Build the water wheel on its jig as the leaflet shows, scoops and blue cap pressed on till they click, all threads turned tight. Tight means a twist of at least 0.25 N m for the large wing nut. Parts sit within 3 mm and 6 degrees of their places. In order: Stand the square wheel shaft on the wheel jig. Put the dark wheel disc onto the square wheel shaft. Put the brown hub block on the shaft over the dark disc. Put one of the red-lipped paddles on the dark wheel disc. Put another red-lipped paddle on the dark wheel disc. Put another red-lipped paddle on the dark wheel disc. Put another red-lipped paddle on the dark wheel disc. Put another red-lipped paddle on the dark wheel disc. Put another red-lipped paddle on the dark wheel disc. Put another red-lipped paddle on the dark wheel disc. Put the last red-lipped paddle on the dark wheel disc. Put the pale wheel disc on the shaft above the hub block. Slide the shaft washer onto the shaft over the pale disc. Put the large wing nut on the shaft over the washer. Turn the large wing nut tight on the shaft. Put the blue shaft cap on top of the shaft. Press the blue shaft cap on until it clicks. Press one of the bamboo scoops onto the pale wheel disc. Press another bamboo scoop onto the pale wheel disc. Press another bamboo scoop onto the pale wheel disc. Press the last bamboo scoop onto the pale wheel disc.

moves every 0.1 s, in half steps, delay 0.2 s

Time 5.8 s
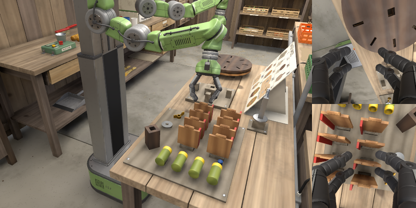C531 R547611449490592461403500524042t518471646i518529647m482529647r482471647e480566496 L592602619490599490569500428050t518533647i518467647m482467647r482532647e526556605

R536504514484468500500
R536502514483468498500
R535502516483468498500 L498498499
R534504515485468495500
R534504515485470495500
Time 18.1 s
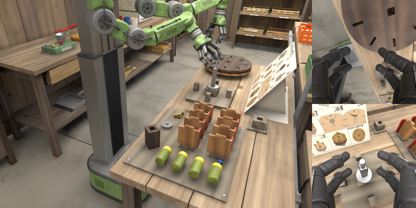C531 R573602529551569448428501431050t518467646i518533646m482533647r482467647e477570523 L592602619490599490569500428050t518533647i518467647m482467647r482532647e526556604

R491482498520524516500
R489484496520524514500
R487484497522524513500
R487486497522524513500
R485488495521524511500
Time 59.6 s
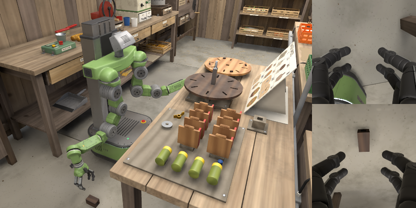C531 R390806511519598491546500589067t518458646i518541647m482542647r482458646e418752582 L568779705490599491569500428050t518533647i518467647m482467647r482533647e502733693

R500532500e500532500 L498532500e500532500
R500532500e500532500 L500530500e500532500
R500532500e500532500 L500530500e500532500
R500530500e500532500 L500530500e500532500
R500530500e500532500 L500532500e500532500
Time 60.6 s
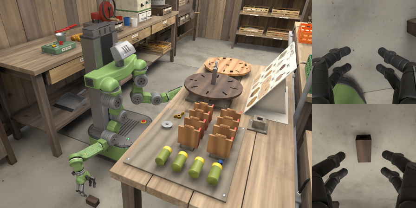C531 R390823511519598491546500589067t518458646i518541647m482542647r482458646e418769582 L568796705490599491569500428050t518533647i518467647m482467647r482533647e502750693

hold
Re500500500 Le502502501
hold
hold
R504504499501500504500t500501500i500498500m500498500r500502500
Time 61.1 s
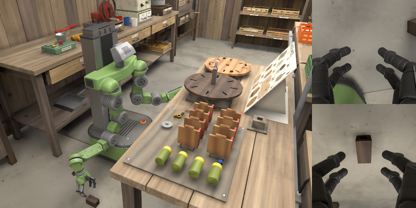C531 R390823511519598491546500589067t518458646i518541647m482542647r482458646e418771582 L568796705490599491569500428050t518533647i518467647m482467647r482533647e502751693

R507506496504500509500t500507499i500491499m500491499r500509499 L500500500
R511510495508500517500t500502500i500498500m500498500r500502500
R515514492511500522500t500506499i500492499m500492499r500508499
R519520492514500523500t500498501i500503501m500502501r500498501
R520520489514500525500i500503500
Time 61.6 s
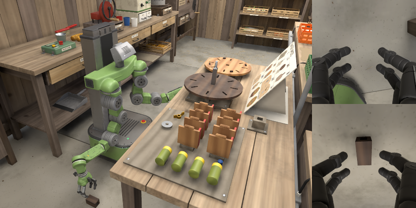C531 R392825511510599495546500589059t518462646i518537646m482537646r482463646e419771582 L568796705490599491569500428050t518533647i518467647m482467647r482533647e502751693

R520520489515500527500
R522518489515500529500m500502500r500498500
R522518489513500530500
R522518489513498528500
R522518489515498527500
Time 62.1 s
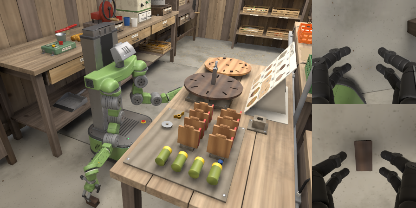C531 R396830508484598509546499589062t518461647i518539646m482539647r482461647e422772578 L568796705490599491569500428050t518533647i518467647m482467647r482533647e502751693

R522516489515500527500
R522518489513500528500
R522520489513500528500
R520522489515500527500
R517522492515500527500
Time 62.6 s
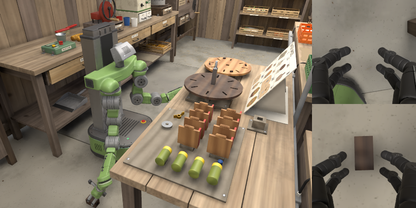C531 R402836505456587522545500589062t518461647i518539646m482539647r482461647e427771567 L568796705490599491569500428050t518533647i518467647m482467647r482533647e502751693

R508522498512498526500
R498520500509498522500
R493518504508500515500
R489516507504500507500
R485516508501500504500
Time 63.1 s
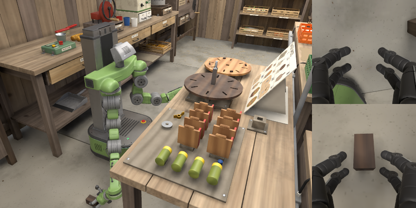C531 R403841505438572531545500589062t518461647i518539646m482539647r482461647e432770557 L568796705490599491569500428050t518533647i518467647m482467647r482533647e502751693

R481518508
R482520510
R484518510
R491510504
hold
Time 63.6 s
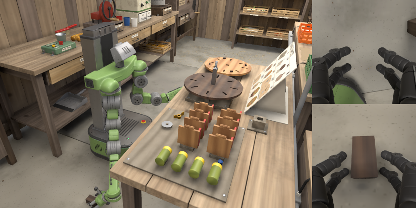C531 R399846507437571532545500589062t518461647i518539646m482539647r482461647e431771557 L568796705490599491569500428050t518533647i518467647m482467647r482533647e502751693

hold
Rt500503500i500497501m500497500r500503500
Rt500509500i500492501m500492500r500508500
Rt500512500i500488500m500488500r500512500
Rt500512500i500488500m500488500r500512500
Rt500506500i500494500m500493500r500505500
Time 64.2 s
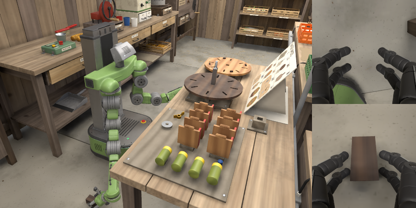C531 R398846507437571532545500589052t518467647i518534647m482536647r482465647e430771557 L568796705490599491569500428050t518533647i518467647m482467647r482533647e502751693

Rt500501500i500500499m500494500r500505500
Rt500508498i500489497m500490498r500510498
Rt500520493i500473490m500474491r500525491
Rt500528488i500461483m500462483r500536483
Rt500525490i500464486m500466486r500533486
Rt500518494i500473492m500475492r500523492
Rt500515495i500477493m500478493r500520493
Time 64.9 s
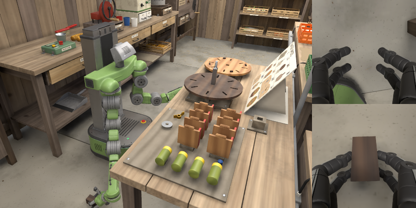C531 R398846507437571532545500589038t518475646i518528646m482528646r482475646e430771557 L568796705490599491569500428050t518533647i518467647m482467647r482533647e502751693

hold
Rr500519494
hold
R500500500
Ri500476492r500520493
Rt500517495i500474492m500476493r500522493
Rt500519493i500471490m500473491r500525491
Rt500521492i500469488m500471489r500528489
Rt500522492i500468488m500470489r500529489
L500498500
R500494498r500528489 L500494500
R500486498e500488498 L500486500
R500480500t500518494i500473491m500474491r500524491e500480498 L500480500
R500474500t500515495i500477493m500479493r500519493e500472500 L500474502e500470500
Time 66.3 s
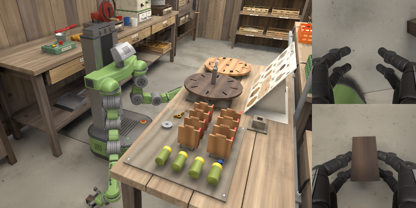C531 R398846507437571532545500589038t518475646i518528646m482528646r482475646e430771557 L568795705490599491569500428050t518533647i518467647m482467647r482533647e502751693

R500468500t500516495i500475492m500477493r500521493e500466500 L498468500e500466500
R500460500t500518493i500472490m500474491r500524491e500460498 L498462500e500462500
R500454500t500521492i500469488m500470489r500528489e500454500 L500456500e500456500
R500450500t500522491i500467487m500469488r500530488e500450500 L500452502e500450500
R500446500t500523492m500468488e500452502 L500446502e500448500
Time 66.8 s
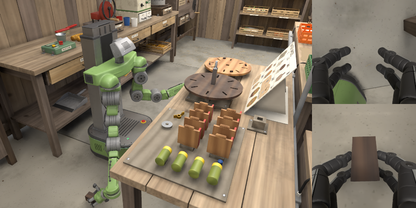C531 R398837507437571532545500589038t518474646i518528646m482528646r482474646e430763557 L568787705490599491569500428050t518533647i518467647m482467647r482533647e502743693

R500440500e499452504 L500440500e500446500
R500444500e500452502 L498446500e500448500
R500450500e500452500 L498450500e500452500
R500456502e500454498 L500454500e500456500
R500456500e500454498 L500456500e500456500
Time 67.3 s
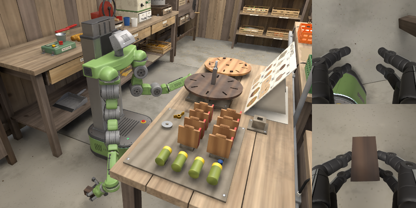C531 R398822507437571532545500589038t518475646i518528646m482528646r482475646e430750558 L568772705490599491569500428050t518533647i518467647m482467647r482533647e502728693

R500456500e500456498 L500458500e500456500
R500454500e500456500 L500456500e500456500
R500454500e500456500 L500454500e500456500
R500454500e500456500 L500452500e500456500
R500456500e500456498 L498456500e500458500
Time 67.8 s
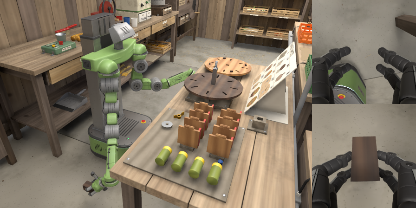C531 R398810507437571532545500589038t518475646i518528646m482528646r482475646e430738558 L568760705490599491569500428050t518533647i518467647m482467647r482533647e502716693

R500454500e500456500 L499456502e500456500
R500456500e500456500 L500458502e500458500
R498456500e500456500 L500456500e502456500
R498458500e500456498 L500458500e500458500
R500454500e500456500 L498454500e500456500
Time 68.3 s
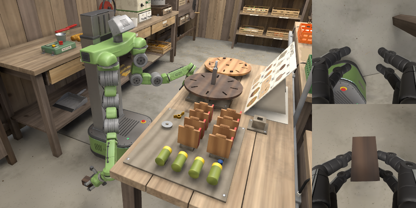C531 R398798507437571532545500589038t518475646i518528646m482528646r482475646e430726558 L568748705490599491569500428050t518533647i518467647m482467647r482533647e502704693

R500456500e500456500 L498456500e500456500
R500456500e500456500 L500456500e500456500
R500458502e500458500 L500458500e502458500
R500456500e500458500 L500456502e500458500
R500458500e500458500 L499458502e500460500
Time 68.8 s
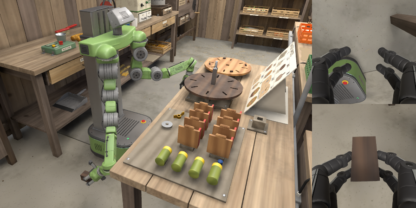C531 R398787507437571532545500589038t518475646i518528646m482528646r482475646e430714558 L568736705490599491569500428050t518533647i518467647m482467647r482533647e502692693

R500456500e500458500 L498458500e500458500
R500454500e500458500 L498458500e500458500
R498458500t500522492i500468488m500469488r500529489e500458498 L500460500e500460500
R499460502e500458498 L500460500e502460500
R500456502e500458500 L500456500e500458500
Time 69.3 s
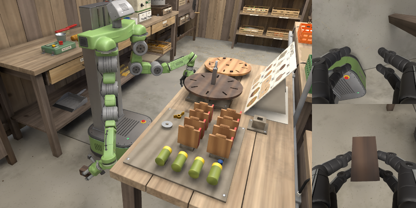C531 R398775507437571532545500589038t518475646i518528646m482528646r482474646e430703558 L568725705490599491569500428050t518533647i518467647m482467647r482533647e502681693

R500456500e500458500 L500456502e500456500
R500458500e500458498 L499458502e500458500
R500458500e500458498 L499458502e500460500
R500458500e500458498 L498458500e500460500
R498458500e500460500 L500458500e500460500
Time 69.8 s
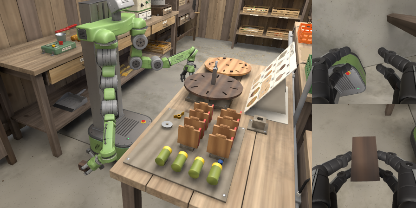C531 R398764507437571532545500589038t518475646i518528646m482528646r482474646e430691558 L568713705490599491569500428050t518533647i518467647m482467647r482533647e502669693

R498458500e500460500 L500460500e500460500
R500458502e500460500 L498460500e500460500
R500460500e500460498 L498460500e500460500
R500464500e501460496 L500464502e500464500
R500472500e501462496 L500472502e500470500
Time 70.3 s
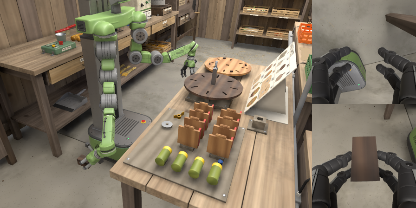C531 R398753507437571532545500589038t518475646i518528646m482528646r482474646e430680558 L568702705490599491569500428050t518533647i518467647m482467647r482533647e502658693

R500478500e501472496 L499478502e500478500
R499484502e500484500 L498484500e500484500
R498490500e500492500 Le500492500
Rt500516495i500476493m500477493r500521493
R500496500m500478493
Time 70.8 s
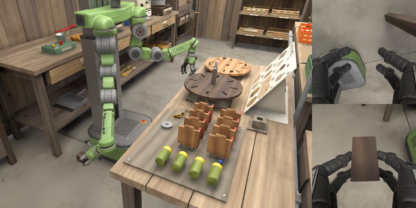C531 R398747507437571532545500589038t518475646i518528646m482528646r482474646e430672557 L568696705490599491569500428050t518533647i518467647m482467647r482533647e502651693

hold
Rm500477493
hold
Re500498500 L499496502e500498500
R500492500e500494500 L499492502e500494500
R500486500e500486500 L500486500e500486500
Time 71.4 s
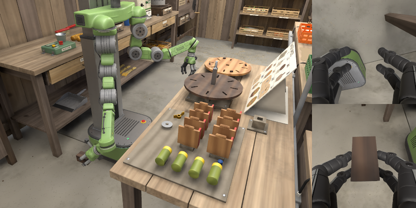C531 R398747507437571532545500589038t518474646i518528646m482528646r482474646e430672557 L568696705490599491569500428050t518533647i518467647m482467647r482533647e502651693

R498478500e500480500 L500480500e502480500
R499472502e500474500 L500472500e500474500
R500468502e500470500 L499466502e500468500
R500462500t500517495i500474492m500476492r500523493e500468500 L499460502e500464500
R500454500t500519494i500471490m500473490r500526491e500466502 L498456500e502460500
